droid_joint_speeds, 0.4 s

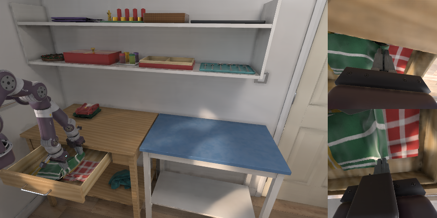R joints -20 44 64 77 0 -18 4, 353 -81 772, 21 8 -98, 28 -96 -2, 3. L joints -31 75 22 54 -14 23 -121, 490 -44 772, 14 3 -99, 27 -96 1, 7. Torso joints 809. Base. Camera -120 -969 1537, 81 41 -42, 45 -89 1

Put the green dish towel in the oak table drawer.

[0.35, 0.20, -0.02, -0.15, -0.24, -0.03, -0.11, 0.99, -0.13, 0.49, -0.32, -0.48, 0.11, 0.31, 0.00, 0.93, 0.000, 0.000, 0.000, 0.000]
